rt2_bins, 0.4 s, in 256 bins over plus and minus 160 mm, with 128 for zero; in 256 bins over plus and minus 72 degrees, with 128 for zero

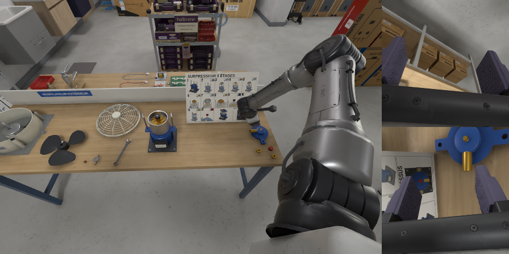R 163 -728 150, -31 -54 -79, -57 77 -30, 72. L 580 193 589, 1 -2 -100, -56 -83 1, 94. Base. Head -62 52. Camera 195 -66 804, 29 -54 -79, -88 -47 0

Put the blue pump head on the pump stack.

0 89 102 90 138 156 161 59 128 128 128 128 128 128 0 128 128 128 128 128
